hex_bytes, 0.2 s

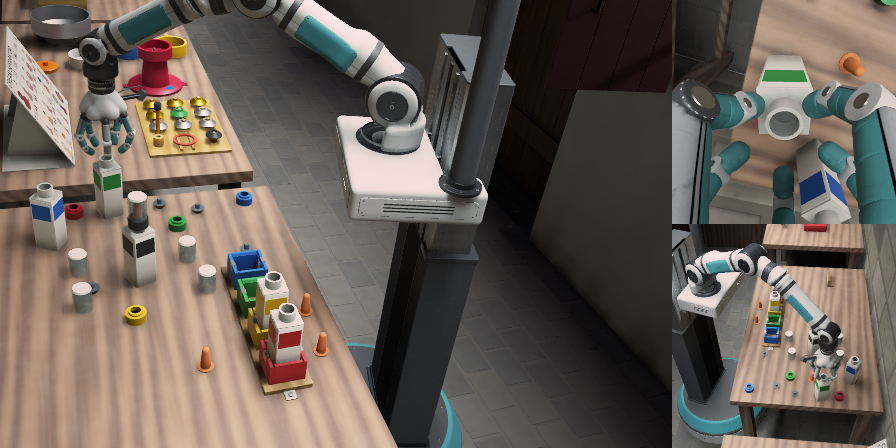R -457 902 1555, 0 100 0, -28 0 -96, 56, tips 0 -36 147, 34 -11 147, 21 29 147, -22 29 146, -35 -11 147. Base. Camera 1093, 6 56 82, 99 -11 0

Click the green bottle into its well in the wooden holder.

7F980284A8018047F1B3C8008358007C281A7FF7DF7D980081F7D5801834813800800800800
